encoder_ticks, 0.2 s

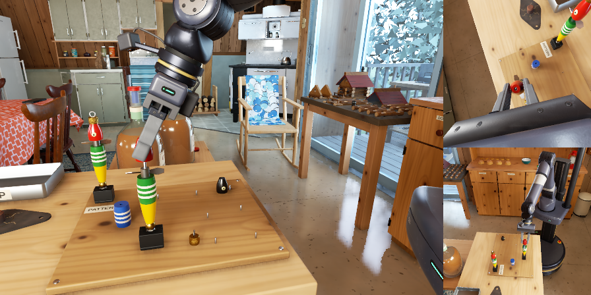R joints -5 34 89 16 32 150, 596 79 180, 42 18 -89, 40 -92 0, 28. Torso joints 507. Camera 355 448 320, 27 -91 -31, -96 -29 0
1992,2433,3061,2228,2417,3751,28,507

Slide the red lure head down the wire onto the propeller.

1992,2446,3068,2236,2397,3740,0,507
